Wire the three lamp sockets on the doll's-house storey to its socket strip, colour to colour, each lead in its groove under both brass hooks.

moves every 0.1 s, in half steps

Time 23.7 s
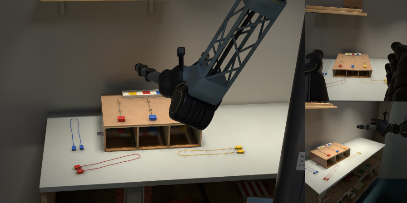C527 R517632565489507599599499511152t500408676i530590678m500590678r470590678e581528480

hold
Ri500503499r500503499
Ri500513494r500513494
Ri500520490r500520490
Ri500527483r500527483
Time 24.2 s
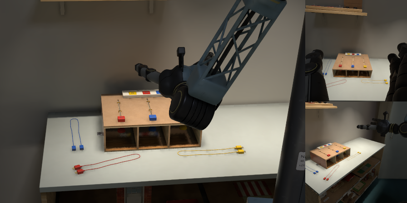C527 R517632565489507599599499511152t500408676i530602673m500590678r470602673e581528480

Ri500521485r500521485
Ri500514489r500514489
Ri500507494r500507494
hold
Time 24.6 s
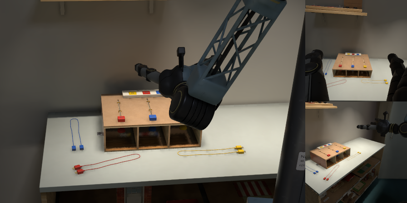C527 R517632566489507599599499511152t500407676i530624657m500590678r470624657e581528480

hold
R496506502t500504500m500497500
R487518507t500507500m500493500
R485520507t500510500m500490500
R491512505t500510499m500490499
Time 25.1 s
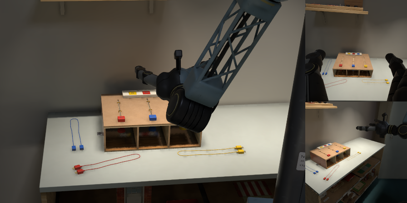C527 R515635567489507599599499511145t500414676i530624657m500583679r470624657e578530483

Rt500509499m500490499
Rt500508500m500490500
Rt500507500m500490500
Rt500506500m500489500 B502500501
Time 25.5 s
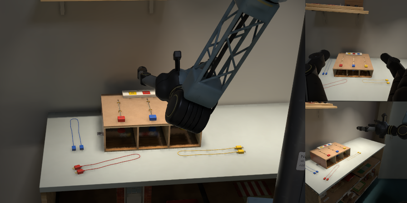C527 R515635567489507599599499511122t500425676i530624657m500570678r470624657e578530483

Rt500507500m500489500 B509500505
Rt500507500m500489500 B521500513
Rt500508499m500489500 B534501521
R500502504t500509499m500489500 B546501528
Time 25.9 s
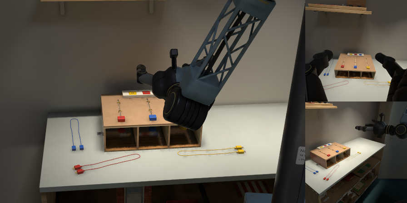C527 R511635571486507599599499515100t500433676i530624657m500556678r470624657e577530490

R498500500t500509499m500489497 B555502532
Rt500509500m500488492 B562502537
Rt500509500m500488487 B566502540
Rt500509500m500490485 B568502540
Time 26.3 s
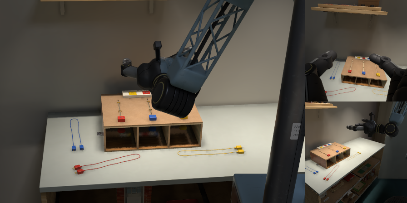C527 R497635584476507597597499524074t500443676i530624657m500540670r470624657e571530510

Rt500509499m500491490 B568503540
Rt500510494m500491495 B565502539
Rt500511489m500490499 B559502534
Rt500511486m500489500 B550502529
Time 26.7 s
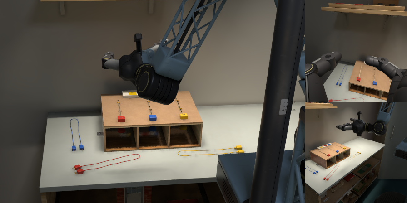C527 R481635598465507594594499535050t500455670i530624657m500528660r470624657e562530532

Rt500510487m500489500 B539501524
Rt500510492m500495500 B527501515
R504498500t500508497m500496500 B515500508
Rt500507500
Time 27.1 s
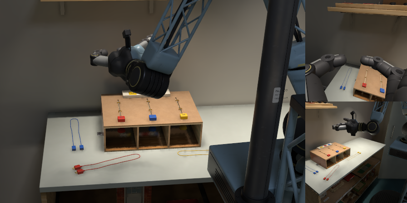C527 R472635603461507592592499540028t500468657i530624657m500519660r470624657e557530542

Rt500505501
Rt500506501
Rt500506500
Rt500506500
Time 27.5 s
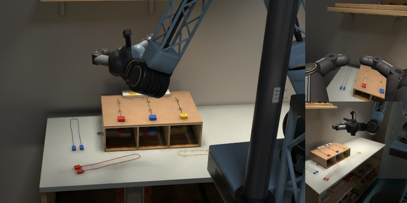C527 R473635603460507592592499540021t500474658i530624657m500518660r470624657e557530542

Rt500505500
Rt500501499m500498499
R500500500t500504497i500495504m500492496r500495504
Rt500502500i500501500m500501500r500501500
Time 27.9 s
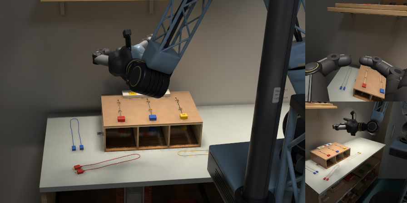C527 R473635603460507592592499540013t500478657i530623658m500515659r470623658e557530542

Rt500503499i500499501m500497499r500499501
R498502500498498496500t500501501i500502498m500504502r500502498
R490510503492492481500i500501499r500501499
R480520504485488462500
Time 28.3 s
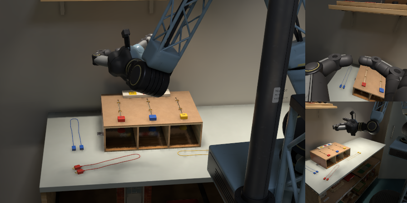C527 R472636603460509591591497541012t500480657i530623658m500515659r470623658e559529541

R473526506479482450500
R469530507475478443500
R469528507475474445500
R471528505476472452500
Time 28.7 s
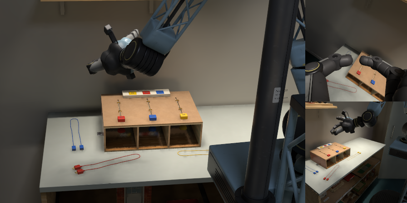C527 R466642604457536583580472554013t500480658i530625657m500517660r470625657e567525537

R473524506478472458500e517492486
R477522506481474466500
R480518504484476472500
R484518504486478475500
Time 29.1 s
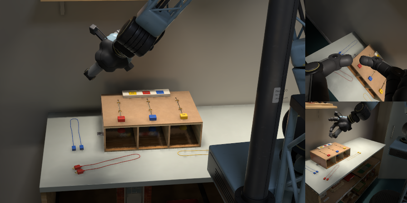C527 R460648605456560567556461573013t500480658i530625657m500517660r470625657e569524536

R483516506486478475500
R484516504488478479500
R484514504488478483500
R486514505490478483500e503508532
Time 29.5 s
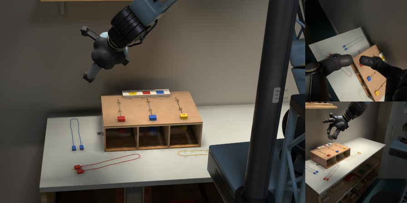C527 R457652606457572554538460583013t500480658i530625657m500517660r470625657e568525538

R486514505490478483500e507512549
R486516505490478483500e510516561
R485516507487476485500e514520570
R483516506487474487500e517526578
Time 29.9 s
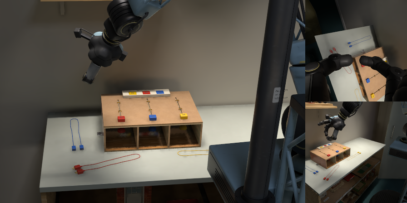C527 R454655606458581542520463591013t500480658i530625657m500517660r470625657e570528550

R483518506487472487500e518532586
R483518506487472487500
R481518506485470487500
R481520506485468489500
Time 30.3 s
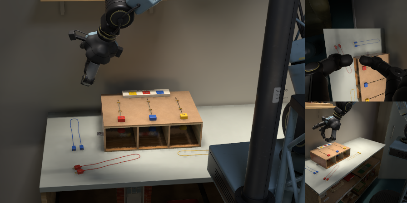C527 R450659607460588526498471596013t500481658i530625657m500517660r470625657e573536568

R479524508483466488500
R479524508483464490500
R477524508481462490500e506588605
R479524508481462492500
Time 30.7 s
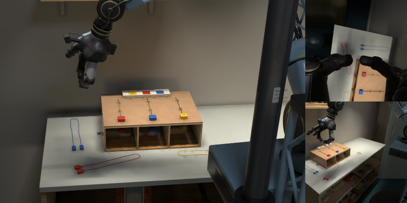C527 R446664608464593505472484595013t500481658i530625657m500517660r470625657e575551590

R479522506483464492500
R486516505488476495500
hold
hold
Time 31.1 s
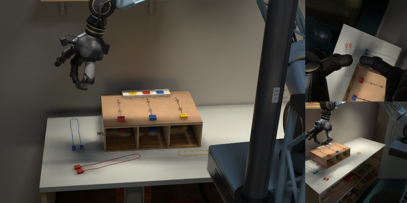C527 R442667609468594491455493589013t500481658i530625657m500517660r470625657e574564602

hold
hold
R500506500
R502512498e500512500
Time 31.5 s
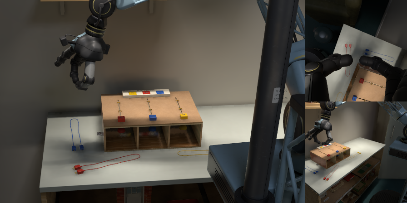C527 R443667608467594491456493589013t500481658i530625657m500517660r470625657e574564602

R502524500e500524498
R500534502e500536498
R500542500e500542500
R500550498e500546502
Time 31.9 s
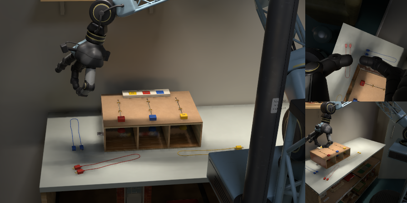C527 R443674608467594491456493589013t500481658i530625657m500517660r470625657e574571602

R500554500e500548504
R500550500e500546502
R500544500e500544500
R500540500e500542498
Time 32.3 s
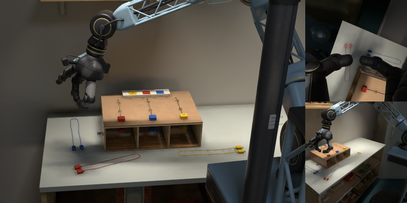C527 R443684608467594491456493589013t500481658i530625657m500517660r470625657e573580602

R500542500e500542500
R502542500e502542500
R502542500e502542500
R500540500e500542500
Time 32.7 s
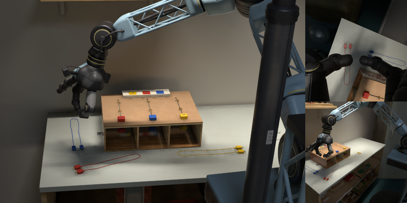C527 R443692609467594491456493589013t500481658i530625657m500517660r470625657e574589602

R500540500e500542500
R500542500e500542500
R502542500e500542500
R500540500e500540500
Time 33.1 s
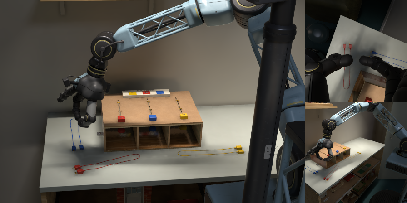C527 R443702609467594491456493589013t500481658i530625657m500517660r470625657e573598602

R500538498e500540498
R500542498e500544500
R500544500e500546500
R500544502e500544500
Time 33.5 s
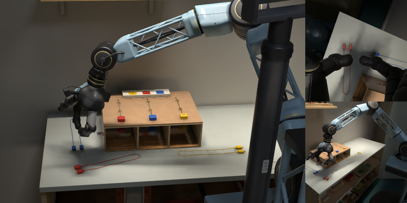C527 R443710608467594491456493589013t500481658i530625657m500517660r470625657e574607602

R500542500e500542500
R500540498e500540500
R502542500e500540500
R502540500e502540500
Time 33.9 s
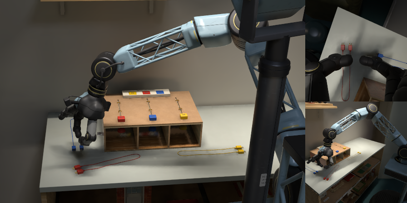C527 R443719608467594491456493589013t500481658i530625657m500517660r470625657e573615602

R500540500e500542500
R500536500e500540498
R500528500e502536496
R500516500e502524496
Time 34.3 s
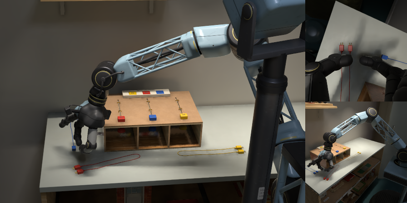C527 R443727608467594491456493589013t500481658i530625657m500517660r470625657e574623602

hold
R500502500
hold
hold
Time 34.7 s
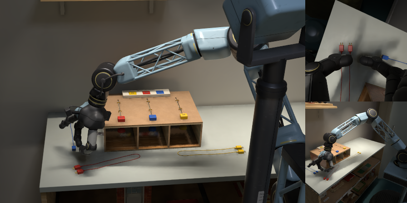C527 R443728608467594491456493589013t500481658i530625657m500517660r470625657e574625602

hold
R504516496506500497500
R507532495511502491500
R507542491513502489500
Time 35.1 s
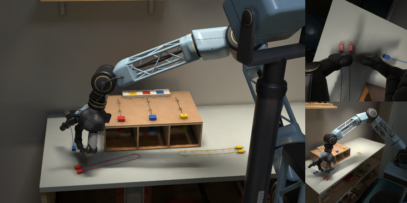C527 R443731608470595495456491589013t500481658i530625657m500517660r470625657e572624600

R507542491515502489500
R509540491515500489500
R507538491515500489500
R505536490513502489500e459488470
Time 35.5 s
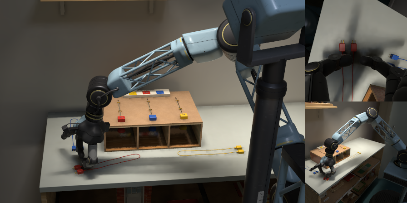C527 R445739607477597504456486588013t500481658i530625657m500517660r470625657e565621596

R499528490511502491500
R491516489
R489508493504500498500
hold
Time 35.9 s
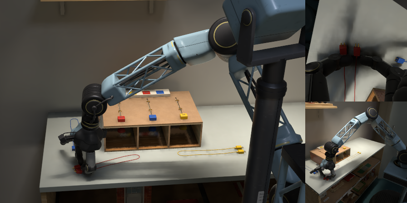C527 R444743605481598509456483588013t500481658i530625657m500517660r470625657e559621592

hold
Rt500499500
R500500500t500502500m500498500
Rt500505500m500495500
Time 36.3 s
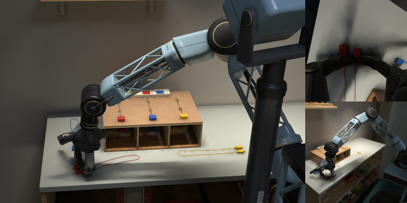C527 R443743605481598510456482588013t500481657i530625657m500517660r470625657e558620592

hold
Rt500504500m500495500
Rt500500499i500500501m500498499r500500501
Rt500502499i500495504m500495498r500495504
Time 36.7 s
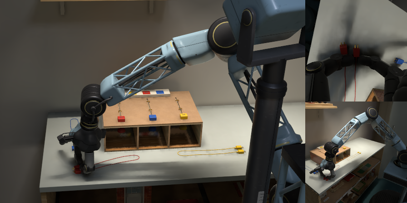C527 R443743604481598510456482588007t500484658i530625657m500514661r470625657e558620591

Ri500493506r500493506
R500496500i500492506r500492506
R500490500i500497502r500497502
R500484500
